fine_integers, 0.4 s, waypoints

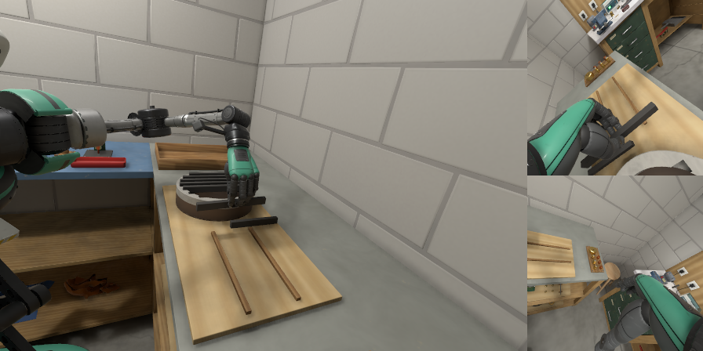R 422 -87 1193, 0 0 -100, 100 0 0, 96, tips 15 -12 123, 21 106 124, 4 106 125, -13 107 122, -28 104 102. L 533 350 950, -2 3 -100, -63 78 4, 7, tips 16 -35 124, 21 -57 126, 3 -56 125, -12 -55 122, -28 -53 109. Camera 749 -211 1239, -23 91 -33, 94 30 15
42237,-8695,119299,-22210,-22173,-5,9600,1494,-1202,12307,2111,10563,12425,395,10632,12533,-1255,10667,12163,-2815,10435,10223,53271,35038,95013,10444,-29507,-551,730,1597,-3464,12412,2139,-5745,12576,344,-5643,12492,-1227,-5475,12195,-2751,-5330,10949

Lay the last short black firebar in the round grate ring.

42197,-8697,119302,-22226,-22162,-8,9600,1492,-1200,12307,2113,10562,12425,393,10631,12533,-1256,10666,12164,-2815,10434,10224,47531,41199,96692,9632,-29155,-1951,0,1642,-4867,11944,2042,-4926,12272,372,-5322,12353,-1199,-5274,12117,-2741,-5372,10950
